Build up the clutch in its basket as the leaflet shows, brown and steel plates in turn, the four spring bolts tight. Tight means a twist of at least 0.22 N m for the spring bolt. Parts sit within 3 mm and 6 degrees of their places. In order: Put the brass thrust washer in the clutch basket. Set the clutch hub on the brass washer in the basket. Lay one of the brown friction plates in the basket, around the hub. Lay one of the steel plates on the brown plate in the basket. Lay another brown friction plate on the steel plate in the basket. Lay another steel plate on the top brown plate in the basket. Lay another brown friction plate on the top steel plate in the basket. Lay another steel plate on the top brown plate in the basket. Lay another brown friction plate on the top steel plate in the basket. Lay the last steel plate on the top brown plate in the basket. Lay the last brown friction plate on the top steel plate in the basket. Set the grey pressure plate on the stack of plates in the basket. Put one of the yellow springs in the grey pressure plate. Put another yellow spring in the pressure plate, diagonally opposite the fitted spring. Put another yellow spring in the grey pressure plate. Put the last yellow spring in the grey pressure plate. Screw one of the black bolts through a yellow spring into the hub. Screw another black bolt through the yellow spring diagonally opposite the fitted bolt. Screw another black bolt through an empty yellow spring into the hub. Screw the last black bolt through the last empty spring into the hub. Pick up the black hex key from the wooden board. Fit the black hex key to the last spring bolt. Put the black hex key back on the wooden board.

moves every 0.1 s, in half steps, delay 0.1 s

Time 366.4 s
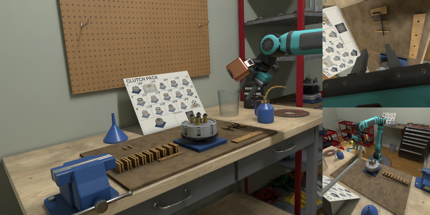C511 R580546529459583538550555433041

hold
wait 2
R502498497
hold
hold
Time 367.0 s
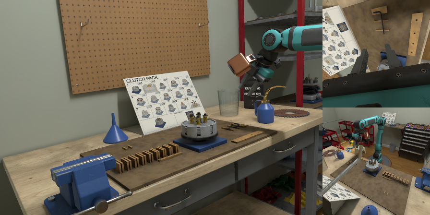C511 R581543528459583538550555433041

hold
hold
hold
hold
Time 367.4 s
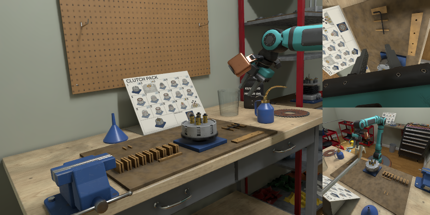C511 R581543528459583538550555433041

hold
hold
hold
hold
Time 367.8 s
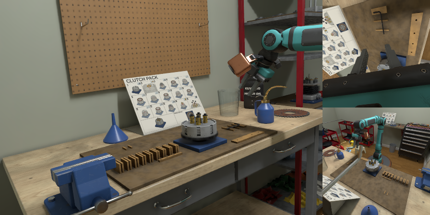C511 R581543528459583538550555433041

done
